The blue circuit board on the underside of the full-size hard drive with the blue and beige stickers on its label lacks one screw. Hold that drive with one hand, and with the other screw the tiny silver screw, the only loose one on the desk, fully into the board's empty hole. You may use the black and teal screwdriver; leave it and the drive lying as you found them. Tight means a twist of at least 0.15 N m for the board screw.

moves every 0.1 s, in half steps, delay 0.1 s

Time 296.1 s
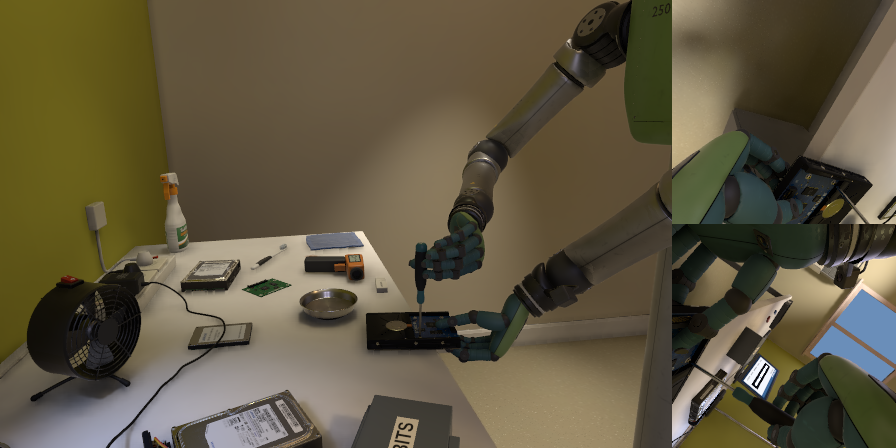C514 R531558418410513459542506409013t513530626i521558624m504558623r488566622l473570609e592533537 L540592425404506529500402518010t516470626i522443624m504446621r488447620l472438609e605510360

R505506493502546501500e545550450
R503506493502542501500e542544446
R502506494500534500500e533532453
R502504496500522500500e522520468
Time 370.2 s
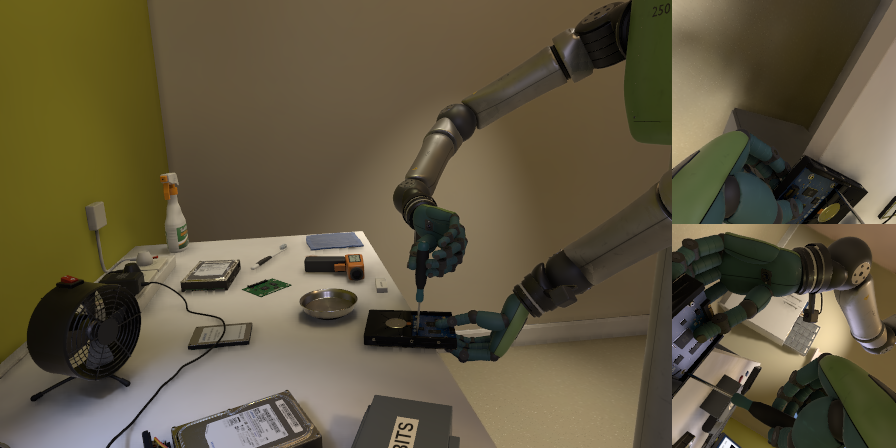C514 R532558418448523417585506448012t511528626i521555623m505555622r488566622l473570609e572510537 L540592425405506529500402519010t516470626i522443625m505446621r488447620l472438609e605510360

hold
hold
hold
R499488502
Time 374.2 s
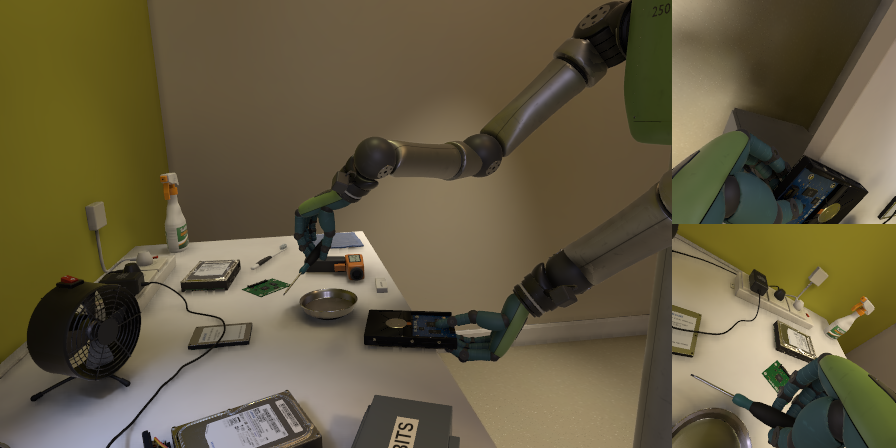C514 R485566465490599506412488546012t511528626i521556623m502554621r487566622l473570609e577527506 L540592425404506529500402519010t516470626i522443625m504446621r488447620l472438609e605510360

R473522538472544505500
R474526535474538506500
R479532528478534506500
R489538515486522503500
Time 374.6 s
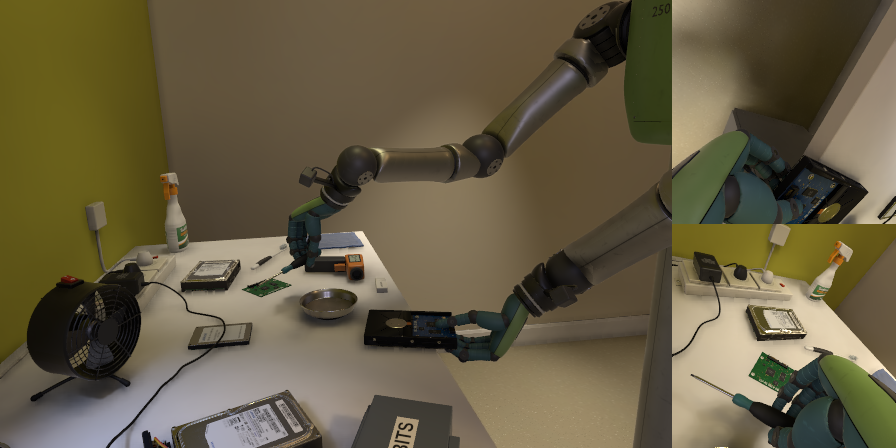C514 R479571473484598489431497573012t511528626i521556623m502554621r487566622l473570609e577527504 L540592425404506529500402519010t516470626i522443625m504446621r488447620l472438609e605510360

R498540504
R503530499499502502500
R501518498
hold
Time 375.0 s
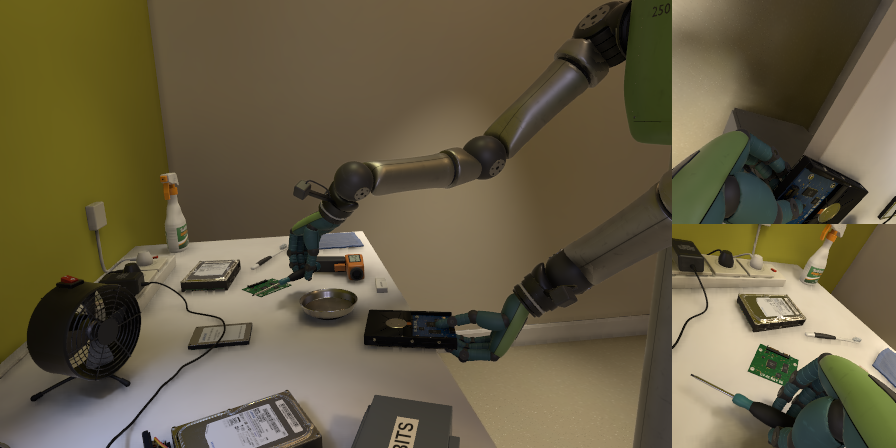C514 R478578474482597486437500578012t511528626i521556623m502554621r487566622l473570609e578528502 L540592425404506529500402519010t516470626i522443625m504446621r488447620l472438609e605510360

R500502500
hold
hold
R498504499
R498508499500498500500
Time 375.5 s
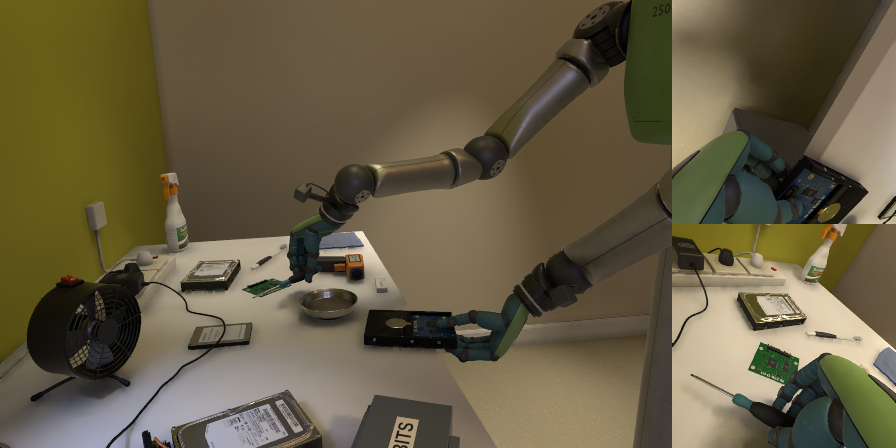C514 R478579474482597486437500577012t511528626i521556623m502554621r487566622l473570609e578528502 L540592425404506529500402519010t516470626i522443625m504446621r488447620l472438609e605510360

R496516498500496500500
R496524500501494498500
R496526498500494500500
R498526499500496500500
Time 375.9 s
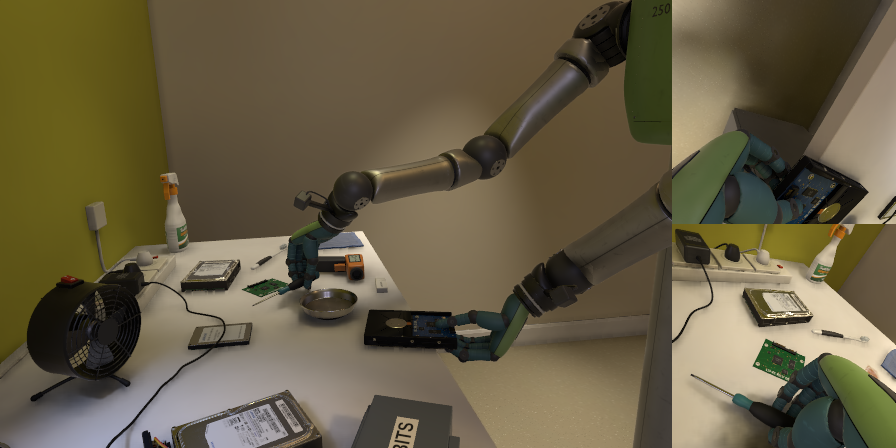C514 R477583473483598485434500575012t511528626i521556623m502554621r487566622l473570609e578528501 L540592425404506529500402519010t516470626i522443625m504446621r488447620l472438609e605510360

R500524500
R498516499
R501512498
R501506498
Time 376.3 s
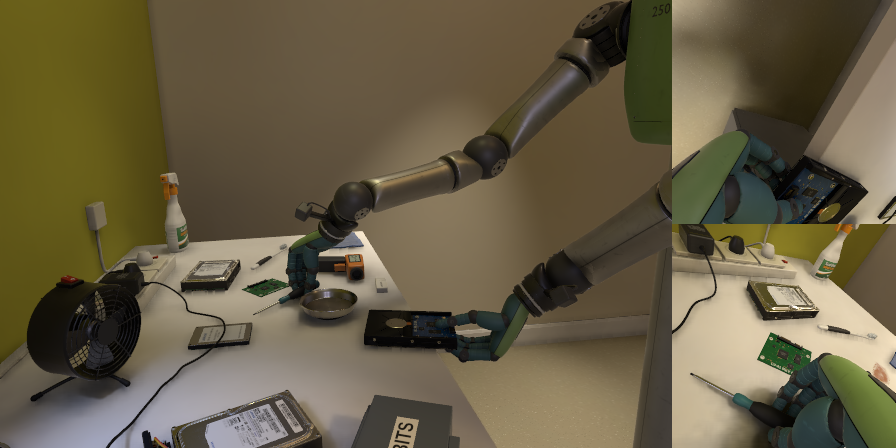C514 R477588473483597485433500574012t511528626i521556623m502554621r487566622l473570609e578527500 L540592425404506529500402519010t516470626i522443625m504446621r488447620l472438609e605510360

R500504500
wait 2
R500502500
hold
R500504500
Rr501499501
Rr502499501
hold
Rt503523494i500492497m502491495r501500500
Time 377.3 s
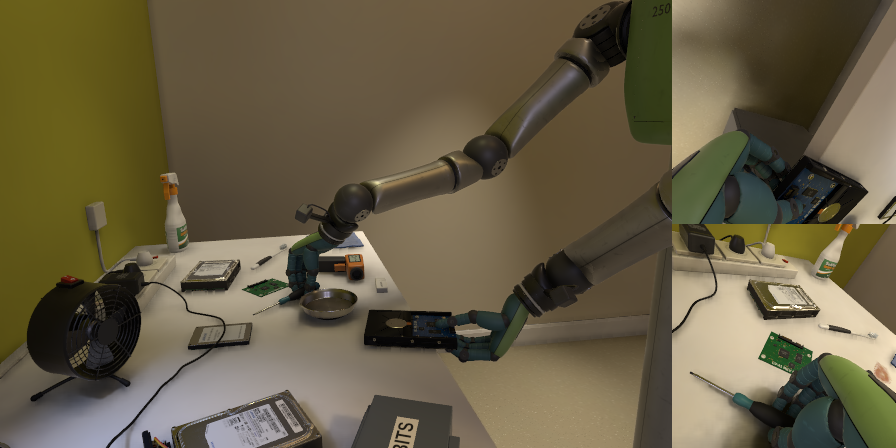C514 R477588473483597485433500574012t511528626i521555623m502554621r487565622l473570609e578527499 L540592425404506529500402519010t516470626i522443625m504446621r488447620l472438609e605510360

Rt501508498i500497499m501497498
Rt500499500i500501500m500501500r500501500 Lt500478494
Ri500502500m500502500r500502500l500502500
Rt500499500i500502500m499502500r500503500l500503500
Rt500498500i500502500m499503500r500503500l500504500
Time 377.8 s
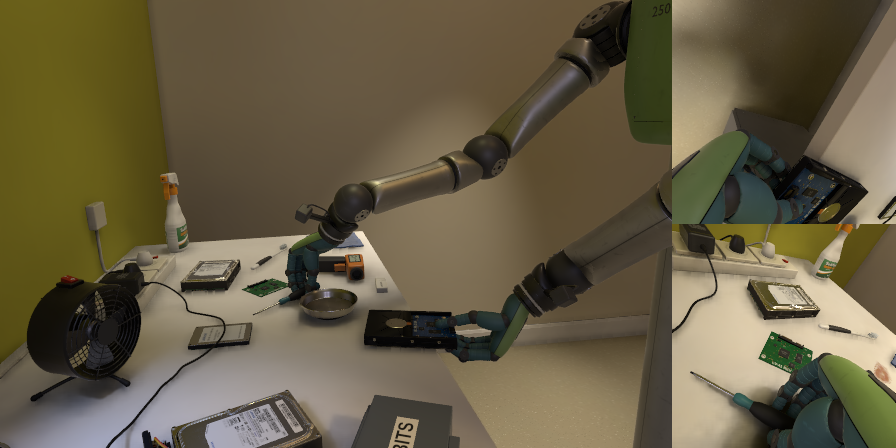C514 R477588473483597485433500574016t511526626i521557623m502555622r487566621l473571609e578527499 L540592425404506529500402519010t516470626i522443625m504446621r488447620l472438609e605510360

Rt501494499i500507501m499507501r500506500l500506500
Rt503492498i500514501m500514502r501509500l500509500
Rt504494498i500511501m500513503r501511500l500505500
Rt502500499i500505501m502507502r501510501l500501500
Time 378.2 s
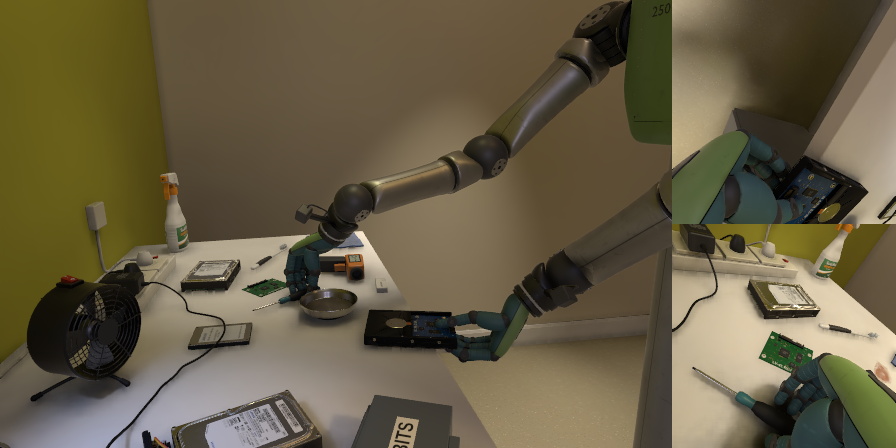C514 R477588473483597485433500574032t513520625i521568624m501565623r487573621l473579610e578527499 L540592425404506529500402519010t516470626i522443625m504446622r488447620l472438609e605510360

Rt501503500m502502502r501507501l500497500
Rm501501501l500496500
R500502500t500502500m501501501l500496500
R500494500r500501500l500496500
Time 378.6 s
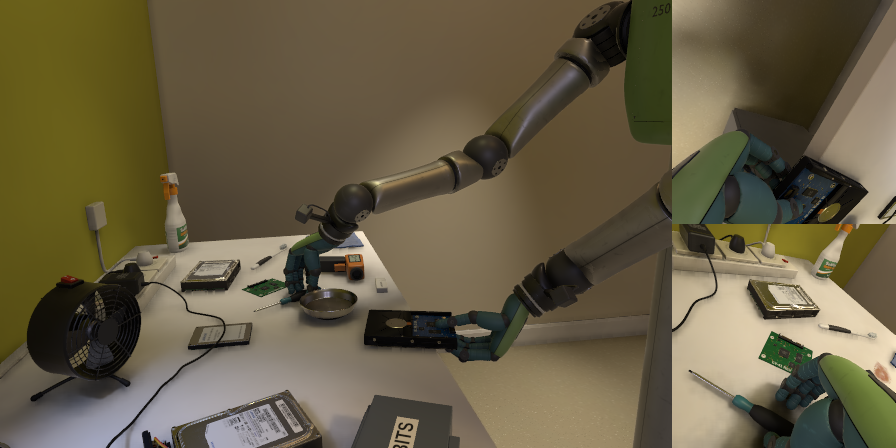C514 R477588473483598485433500574033t515522624i521570625m503569625r488580621l473576610e578527499 L540592425404506529500402519010t516470626i522443625m504446622r488447620l472438609e605510360

R500484500t500501500m501502501
R500464500m501501500r499496500
R500448500r499494500e498498521
R498442499r500493500
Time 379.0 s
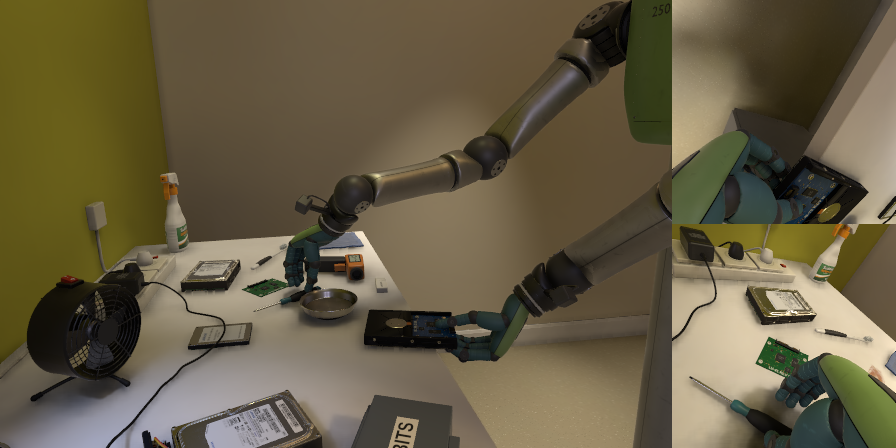C514 R477583473483597485433500574033t515523624i521570625m504571625r488579622l473573610e578528500 L540592425404506529500402519010t516470626i522443625m504446622r488447620l472438609e605510360

R497444501m499500500r500494500
R500458500r500496500
R500474500
hold
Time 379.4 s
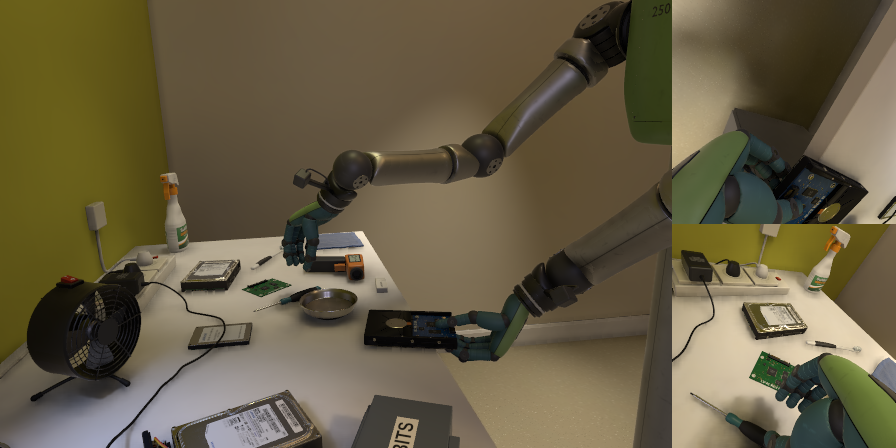C514 R477572473483597485433500574033t515523624i521570625m504571625r487572622l473573610e577527503 L540592425404506529500402519010t516470626i522443625m504446622r488447620l472438609e605510360

hold
R499500502
hold
Lt501497498i500495500m500497500r500492501l500492500
Lt500508498i499495500m501494499r500493501
